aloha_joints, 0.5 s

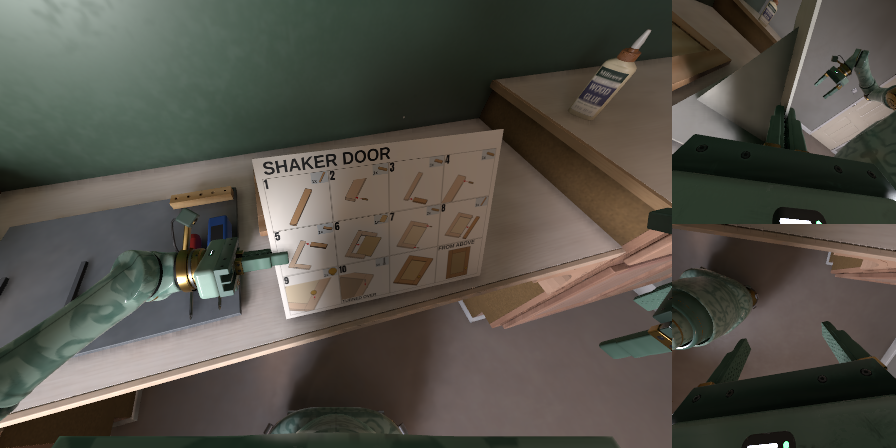R joints 111 109 -98 143 126 -113 37, 279 -409 914, 1 0 -100, 57 -82 0, 100. L joints 13 51 -28 123 133 -42 142, 396 94 896, 21 -97 -8, -84 -22 50, 3. Torso joints 246. Base. Head 0 53. Camera 180 0 1272, 60 0 -80, 0 -100 0
[0.228, 0.888, -0.488, 2.148, 2.321, -0.734, 2.485, 0.03, 1.932, 1.895, -1.705, 2.488, 2.193, -1.965, 0.638, 0.91, 0.246, 0.000, 0.000, 0.000, 0.000, 0.922]

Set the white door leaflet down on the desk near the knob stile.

[0.222, 0.887, -0.505, 2.129, 2.291, -0.725, 2.475, 0.00, 1.932, 1.894, -1.704, 2.486, 2.193, -1.965, 0.638, 0.91, 0.246, 0.000, 0.000, 0.001, -0.001, 0.922]
